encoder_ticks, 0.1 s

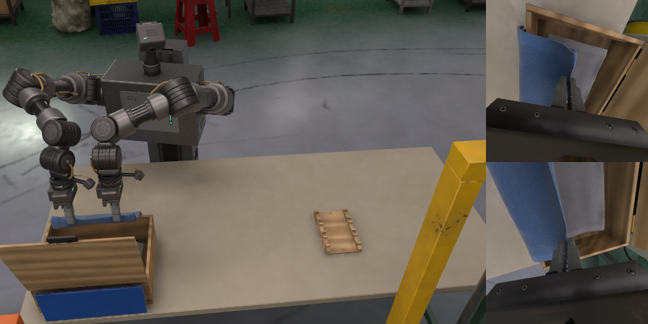R joints 123 10 -122 80 -63 27 58, 628 -121 204, 18 5 -98, 95 23 18, 4. L joints 125 -7 -123 75 -64 32 95, 597 16 205, 18 4 -98, 96 23 18, 4. Torso joints 642. Base. Camera 1569 520 1259, -77 -9 -63, -12 99 1
3444,2157,657,2963,1334,2358,2708,4,3465,1970,651,2902,1322,2411,3125,4,642,0,0,2048

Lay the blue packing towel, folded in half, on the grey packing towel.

3414,2149,651,2938,1360,2317,2702,0,3438,1965,632,2883,1337,2370,3118,0,642,0,0,2048
